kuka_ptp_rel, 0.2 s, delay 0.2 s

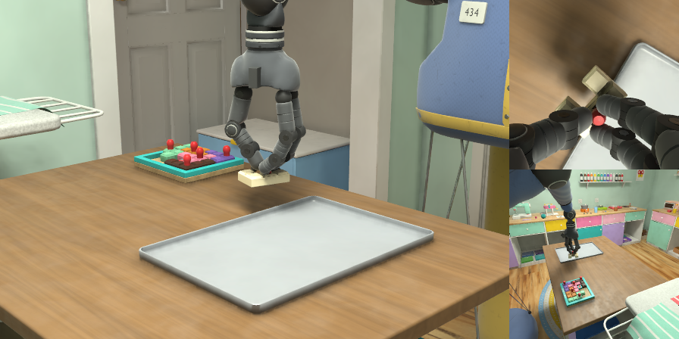R joints 115 27 -114 115 -70 14 59, 675 -68 93, 1 0 -100, -46 89 0, 0, tips 0 -13 176, 15 11 178, -15 7 178. Torso joints 552. Camera 1444 832 408, -62 -74 -27, -77 64 -1

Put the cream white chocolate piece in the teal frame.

PTP_REL {A1 1.11, A2 5.36, A3 -0.95, A4 1.26, A5 -1.77, A6 0.07, A7 7.59}
